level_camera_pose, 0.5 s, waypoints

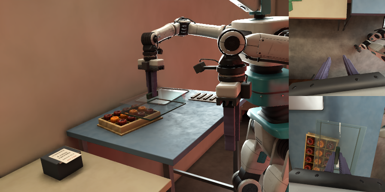R 2 364 1286, -4 100 -5, 72 -1 -70, 16. L 199 339 669, 0 100 0, 47 0 88, 50. Base. Camera 508, -3 28 96, 99 10 0
R501591571496600495572499430016 L550585417500600500547500588050 B500500500

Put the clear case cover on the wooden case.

R469591576495600496566500425000
